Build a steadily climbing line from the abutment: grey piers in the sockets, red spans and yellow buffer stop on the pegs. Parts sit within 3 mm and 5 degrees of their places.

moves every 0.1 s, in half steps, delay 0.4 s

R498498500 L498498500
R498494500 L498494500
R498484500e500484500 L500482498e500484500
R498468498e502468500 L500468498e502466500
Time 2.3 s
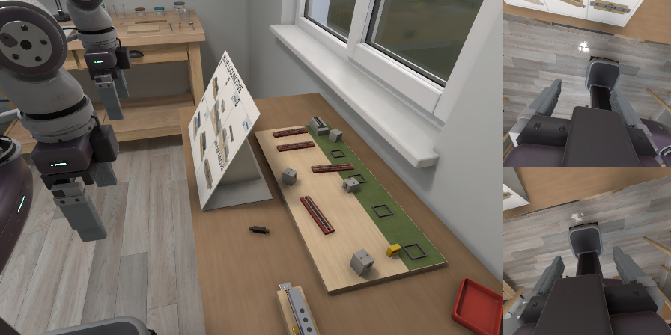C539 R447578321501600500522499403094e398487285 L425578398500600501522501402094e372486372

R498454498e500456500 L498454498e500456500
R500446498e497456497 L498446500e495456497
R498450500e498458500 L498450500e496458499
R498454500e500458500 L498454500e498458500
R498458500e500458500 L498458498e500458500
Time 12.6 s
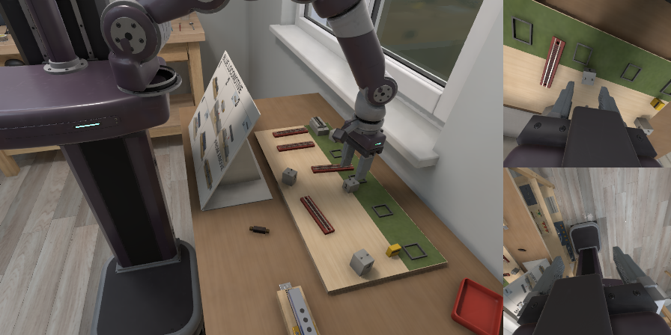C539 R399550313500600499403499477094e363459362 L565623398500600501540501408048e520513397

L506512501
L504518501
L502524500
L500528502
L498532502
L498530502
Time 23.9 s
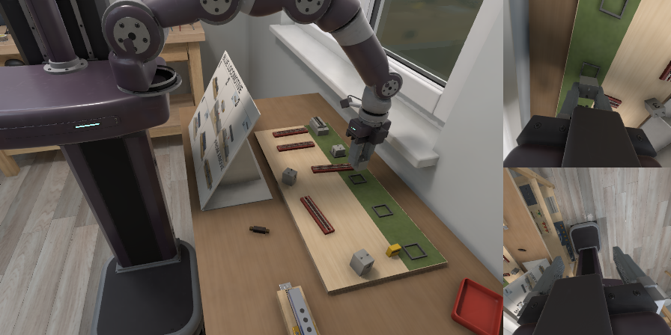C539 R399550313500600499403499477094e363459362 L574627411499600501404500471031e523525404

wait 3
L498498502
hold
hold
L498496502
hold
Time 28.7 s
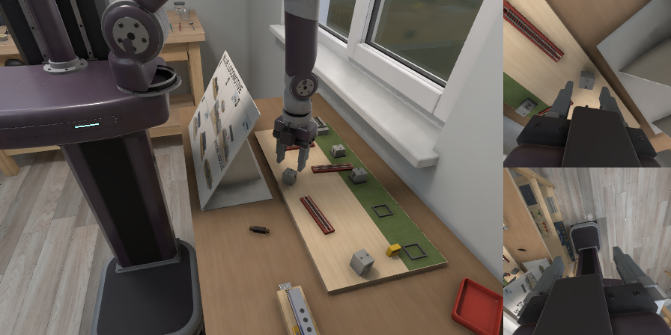C539 R399550313499600499403499477094e363459362 L526624405500600499418500557052e510499403

L500514500
L500524500
L500530500500498500500
L498530500
L498526500
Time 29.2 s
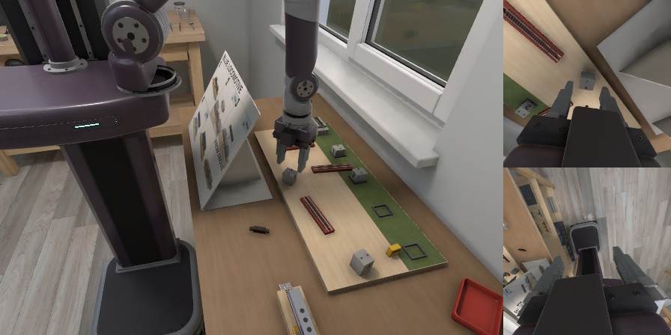C539 R399550313500600499403499477094e363459362 L526625405500600499418500557052e511500403

L498518500
L498510500
L498506500
hold
hold
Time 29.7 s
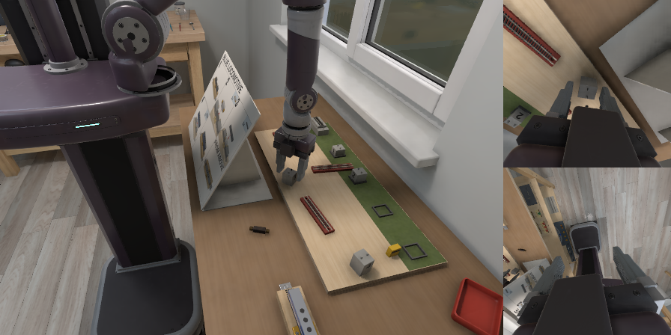C539 R399550313500600499403499477094e363459362 L526632405499600499417500556052e514506403

L498498500500500498469
hold
L498498502500500500500
hold
hold
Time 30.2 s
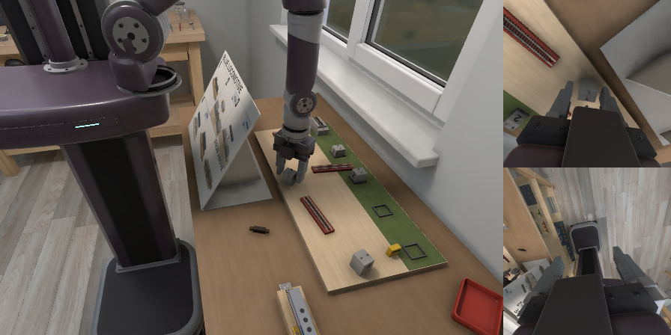C539 R399550313500600499403499477094e363459362 L526634404500600499417500556052e514508403

L498498500
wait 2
L505486497500498500500
L516472491500492500500
L544462477500480500500
L576460464500468500500
L594472455500460500500
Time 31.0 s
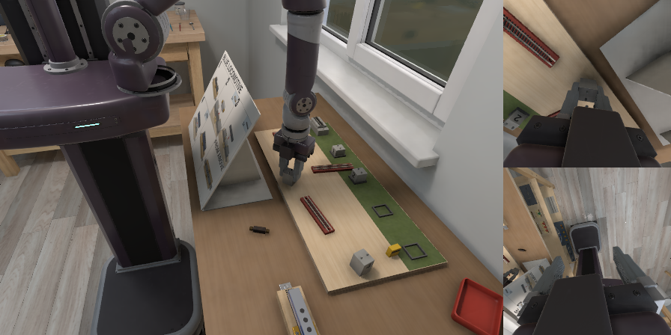C539 R399550313500600499403499477094e363459362 L526633404500600499417500556031e514507403

L599488450500456500500
L604496449498456500500
L603498451498456498500
L603498451498454498500
L603498451498454498500
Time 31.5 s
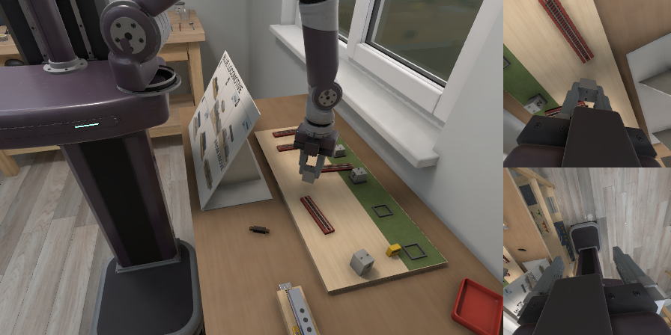C539 R399550313500600499403499477094e363459362 L541626398500600500407500537031e515504397

L599502452498458498500
L588508456499462496500
L560510470499474496500
L530508486498486498500
L509502496
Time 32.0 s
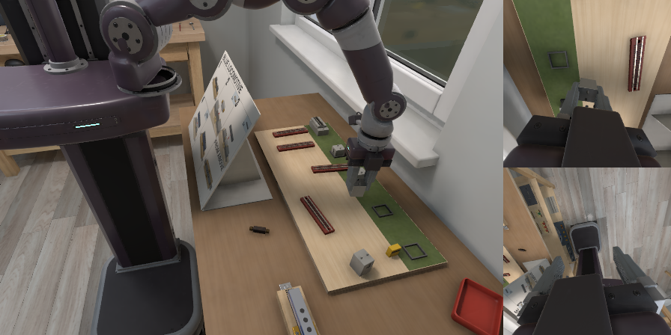C539 R399550313500600499403500477094e363459362 L569625385499600500400499496031e521518389

hold
hold
hold
L498504502
L500512502500500498500
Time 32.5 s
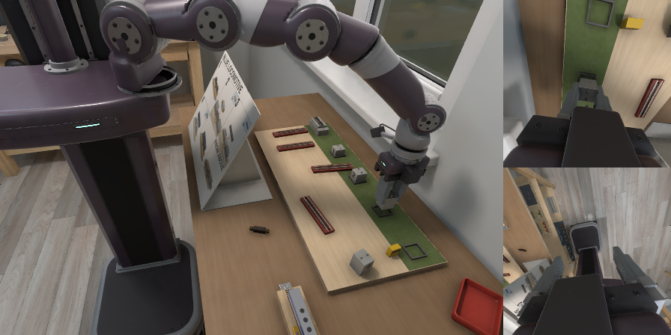C539 R399550313500600499403499477094e363459362 L583627378500600500403500476031e524534386

L500514502
L498512502
L498510502
L498508502
L498508502
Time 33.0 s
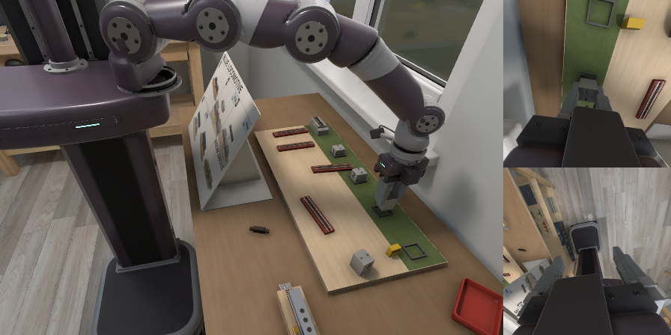C539 R399550313500600499403499477094e363459362 L583629378501600500403501476031e524535386

L498506502
L498504500
L498502500
hold
L498500502
